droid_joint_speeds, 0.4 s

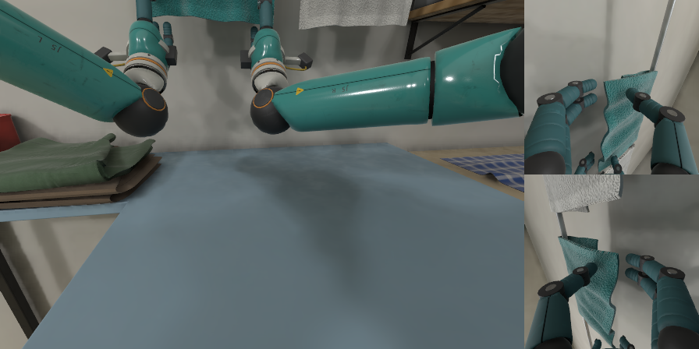R joints 85 32 -67 66 -70 -71 -56, 751 -95 1076, 76 -3 65, 65 -2 -76, 40, tips 0 -29 146, 12 28 147, -12 27 147. L joints 106 37 -108 72 -41 -90 -42, 741 100 1080, 77 -1 64, -64 2 77, 41, tips 0 29 146, 12 -29 147, -12 -29 147. Torso joints 414. Base. Head -8 23. Camera 192 -14 980, 91 -14 -39, -15 -99 0

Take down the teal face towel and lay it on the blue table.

[0.00, 0.00, 0.01, 0.01, 0.01, 0.00, 0.00, 0.81, 0.000, 0.015, 0.000, 0.000, -0.018, 0.000, 0.000, -0.017, 0.000, 0.01, 0.02, 0.00, 0.03, 0.01, 0.01, -0.01, 0.79, 0.000, -0.015, 0.000, 0.000, 0.015, 0.000, 0.000, 0.015, 0.000, 0.000, 0.000, 0.000, 0.000, 0.00, 0.00]
